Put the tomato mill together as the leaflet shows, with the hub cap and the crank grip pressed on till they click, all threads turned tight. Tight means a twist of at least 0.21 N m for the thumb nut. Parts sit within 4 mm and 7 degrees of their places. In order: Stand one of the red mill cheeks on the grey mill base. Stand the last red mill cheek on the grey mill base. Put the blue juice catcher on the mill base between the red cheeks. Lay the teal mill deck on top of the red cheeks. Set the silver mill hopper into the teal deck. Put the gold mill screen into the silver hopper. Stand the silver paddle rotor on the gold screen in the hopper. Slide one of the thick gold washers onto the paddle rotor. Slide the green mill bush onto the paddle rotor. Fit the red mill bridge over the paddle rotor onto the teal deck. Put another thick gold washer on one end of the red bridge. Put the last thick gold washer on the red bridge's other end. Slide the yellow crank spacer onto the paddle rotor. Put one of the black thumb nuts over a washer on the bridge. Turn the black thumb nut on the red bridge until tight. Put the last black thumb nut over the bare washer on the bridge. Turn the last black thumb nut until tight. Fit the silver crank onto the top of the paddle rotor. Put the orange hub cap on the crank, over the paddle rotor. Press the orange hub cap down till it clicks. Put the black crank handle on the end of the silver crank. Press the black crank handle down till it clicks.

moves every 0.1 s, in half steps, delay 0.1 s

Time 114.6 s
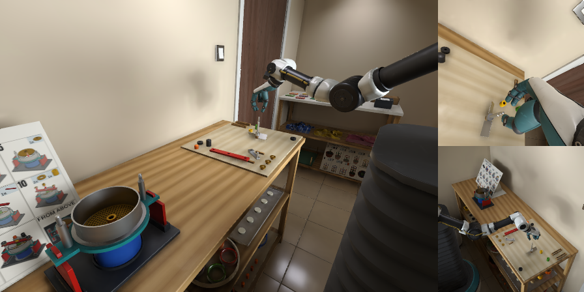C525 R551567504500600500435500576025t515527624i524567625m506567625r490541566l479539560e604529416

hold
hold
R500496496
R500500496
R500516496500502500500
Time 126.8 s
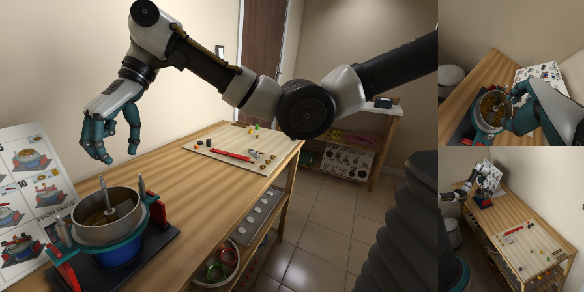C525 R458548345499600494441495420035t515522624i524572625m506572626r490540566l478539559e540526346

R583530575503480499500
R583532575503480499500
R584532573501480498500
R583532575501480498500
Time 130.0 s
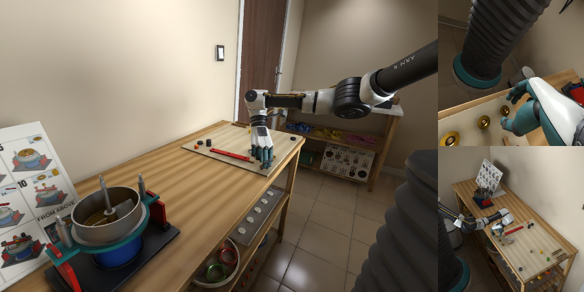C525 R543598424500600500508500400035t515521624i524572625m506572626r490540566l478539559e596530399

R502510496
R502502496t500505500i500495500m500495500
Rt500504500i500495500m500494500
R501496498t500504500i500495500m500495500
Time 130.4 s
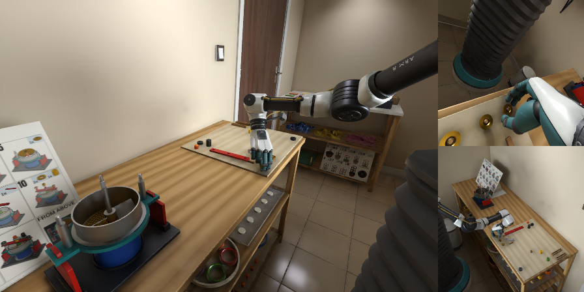C525 R543600424500600500508500400023t515527624i524566625m506565626r490540566l478539559e594531398

Rt500504500i500495500m500494500
Rt500504500i500495500m500494500
Rt500499500i500495500m500500499
Rt500505498i500499499m500498498
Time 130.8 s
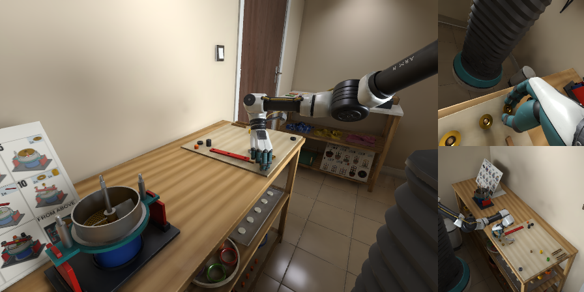C525 R543600424500600500508500400018t515528625i524561626m506561626r490540566l478539559e594531398

Rt501510497i499498499m500496498r500500498l501501498
R502494496i499499499r500500497
R502480496i499497499l501501497
R501466498m500495498r500500497
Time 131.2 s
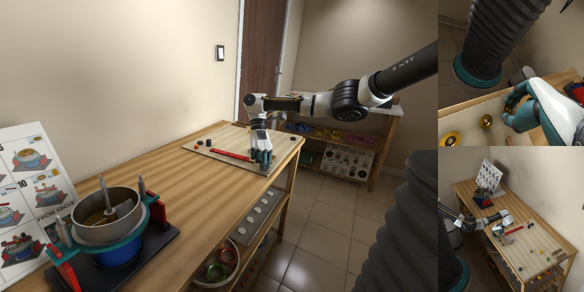C525 R543599424500600500508500400017t516530624i524562625m506562626r490540564l479540557e595531399

R501456498r500500497l500500498
R502454496r500500497l500500498
R502468496
Rr500501497l500501498
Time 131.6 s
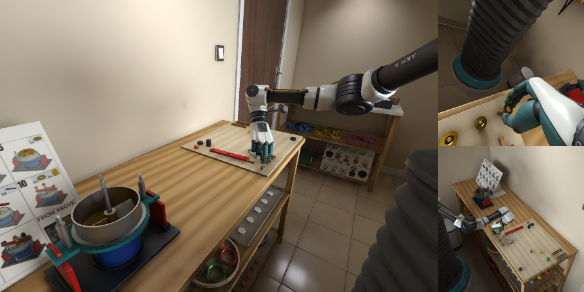C525 R543591424500600500508500400017t516530624i523561625m507562626r490540560l479540554e599527402

R502496496
hold
R498492495500502500500t500507498r500501498l500501498
R486474483500506500500
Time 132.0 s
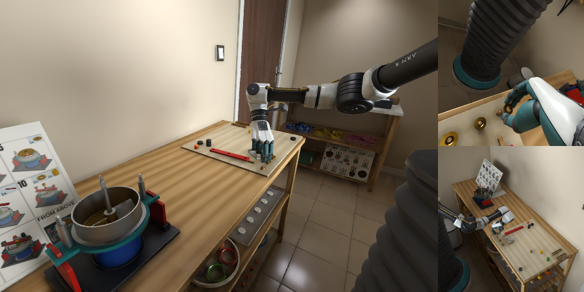C525 R543591424500600500508500400017t516530624i523561625m507562626r490541558l478541553e599527402

R468456469500510500500
R446450448500516500500
R432454431500520500500
R422458423500522500500
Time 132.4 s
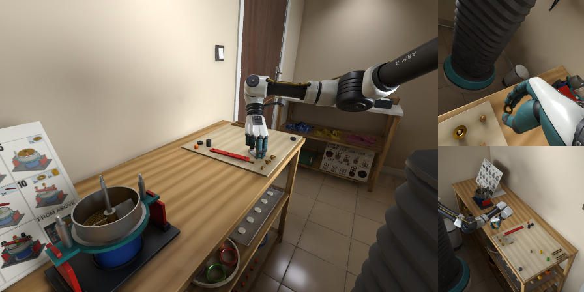C525 R532582415501600500497500400017t516529624i523561625m507561626r490542557l478542551e598526402

R418460421500524500500
R420462422500524500500
R420460422499524502500
R420460422499524502500
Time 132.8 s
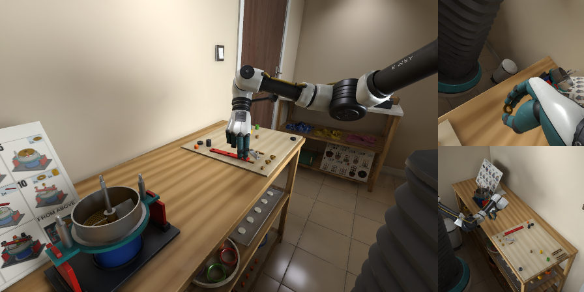C525 R515575399501600500480500402017t516529624i523561625m507561626r490542557l478542551e590532396

R420462422500524500500
R420462422500524500500
R422462423502522501500
R422462423501522503500
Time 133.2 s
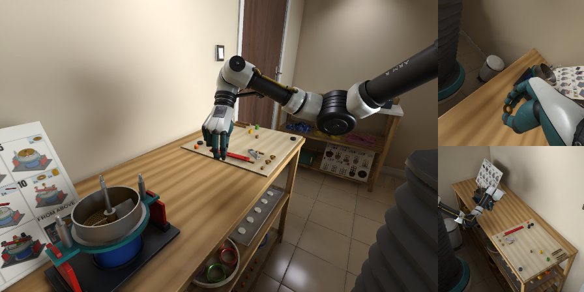C525 R498567383501600500464500407017t516529624i523561625m507561626r490542557l478542551e577538384

R420460422499524502500
R422460423500524500500
R422460423502524501500
R420460422502524501500
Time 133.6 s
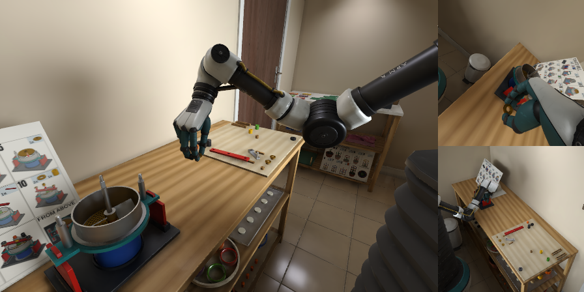C525 R481560368501600500449500414017t516529624i523561625m507561626r490542557l478542551e561540368

R422460423499524502500t500509498i500496499m499494498r500501499
R420460422499524502500t500510498
R422462423502522501500t500511497m500494497
R422460423502522501500
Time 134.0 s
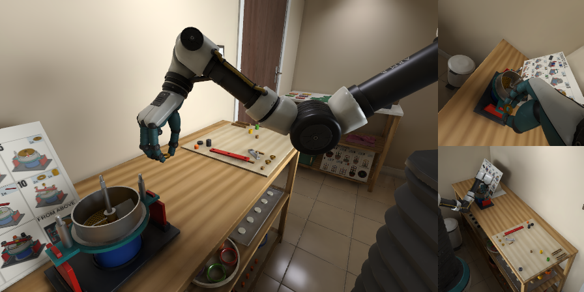C525 R462551350501600500433500425016t515530624i524561625m506561625r490543556l478542551e547534351

R422462423502524501500
R425466426501524503500
R430474431501522503500
R449494447501516503500
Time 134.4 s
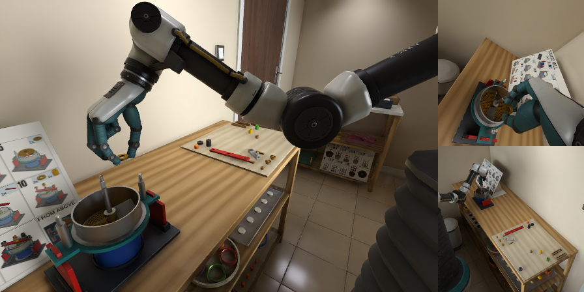C525 R448546337501600500423500436016t515530624i524561625m507562625r490543556l478542551e537523337

R469514467499510502500
R487518486
Rt500507499i499497499m499495498
R503498499502500501500
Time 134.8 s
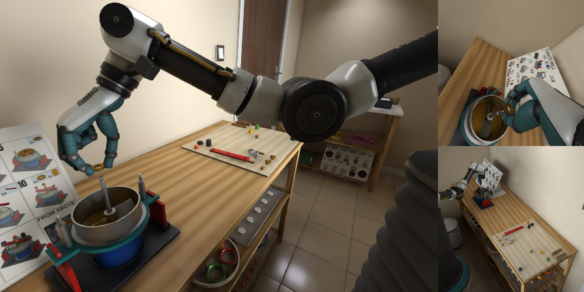C525 R443549333500600499420500440016t515530624i524561625m506562625r490543556l478542551e535521334

R503496497
hold
hold
R502502496499500502500
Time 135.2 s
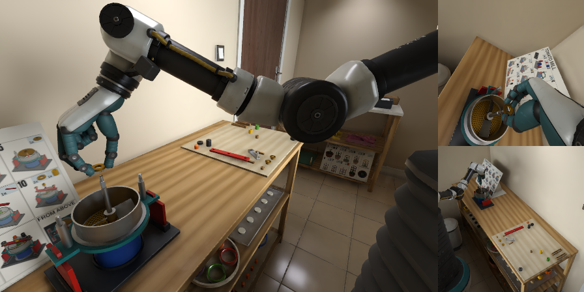C525 R443548333500600500420500440017t515529625i524561625m506561625r490543556l478542551e535521333

R503510497
R503516497
R503518497
R503520497
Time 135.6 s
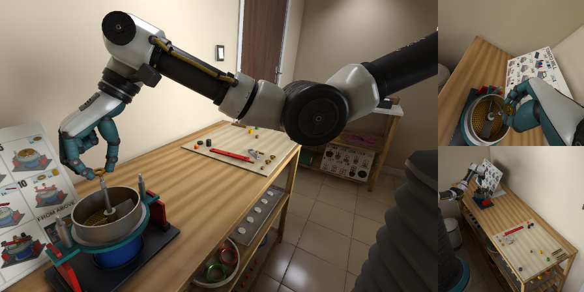C525 R443552333500600500420499440017t515529625i524561625m506561625r490543556l478542551e536522333

R503522497
R501526498
R501526498
R503516499
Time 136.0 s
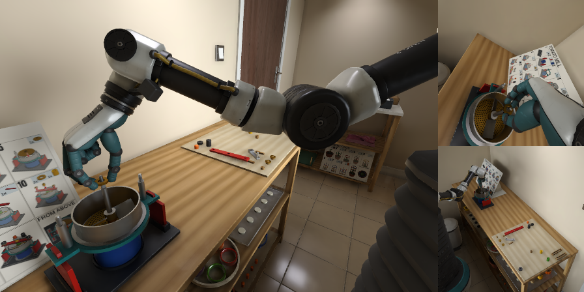C525 R443558332500600500420499440017t515529625i524561625m506561625r490543556l478542551e537524333

R503504497
hold
hold
R501518498
R501542498
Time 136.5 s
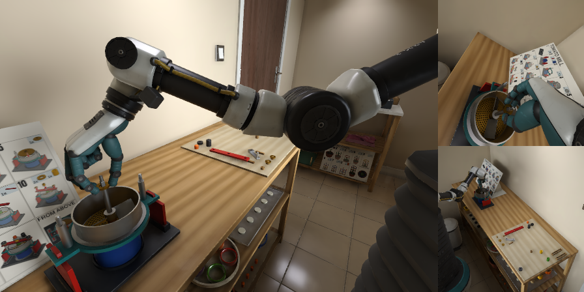C525 R443560332499600500420499440017t515529625i524561625m506561625r490543556l478542551e538525333

R503558499
R503554499t500508498m500496499
R503542499
R503528499t500506498i500498499m500497499
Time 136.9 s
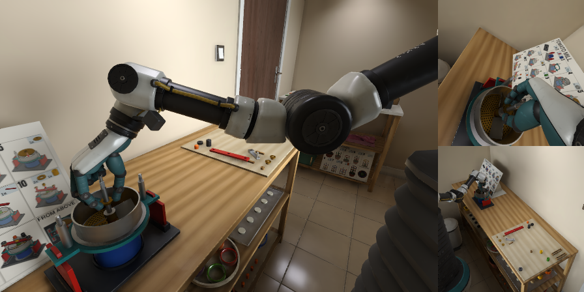C525 R443571332500600499420499439017t515529625i524561625m506562625r490543556l478542551e539526334

R503514499t500502500i500499500m500499500
Rt500499500i500501500m500501500
Rt500497500i500503500m500503499
Rt500495500i500506500m500505499
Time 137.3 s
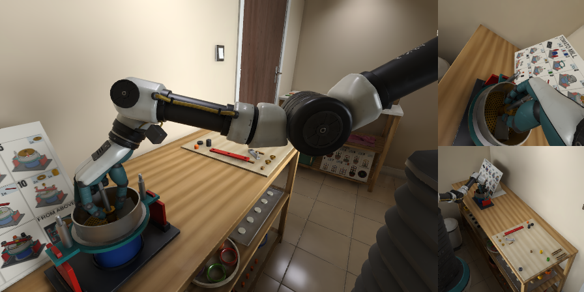C525 R443574333499600499420499440019t515528625i524561625m506563626r490543556l478542551e539527334

Rt500494500i500510500m500508500r500500503l501498502
R502492496t500496499m500506500r500499504l500499503
R502468496t500499499r500498507l501498506
R502436496i500500501r500499504
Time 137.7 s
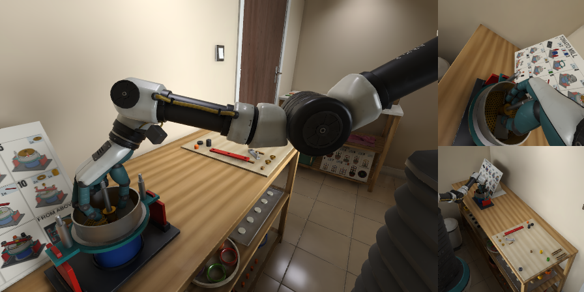C525 R444573333500600499420499440033t515523624i524571625m506570625r490542559l478540554e539527334

R503408499i500499500r500500503l500500503
R506394502500502500500t500499500i499500500m500501500r500500502l500500502
R510390513500506500500t500499501i500501500l500500502
R516400524501510498500r500500502
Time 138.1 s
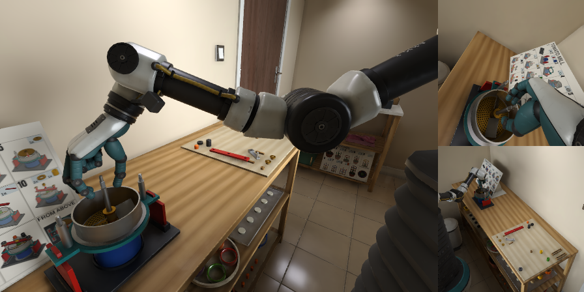C525 R444555333499600500420499440033t515523624i523571625m506571625r490541564l478539558e537524334

R528446547501520498500r500500502
R536496563500528500500r500499501
R535534561500526500500
R525538543500518500500
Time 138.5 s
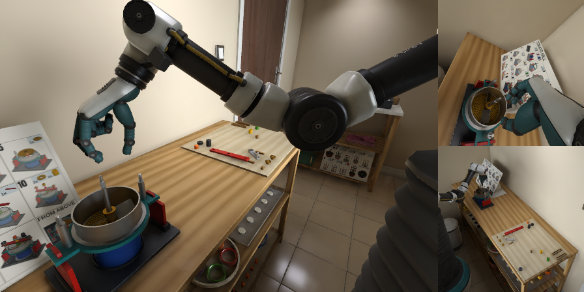C525 R450547344499600500412499453035t515522625i524572626m506571625r490540566l478539559e541530339

R514526519
R506508502
hold
hold
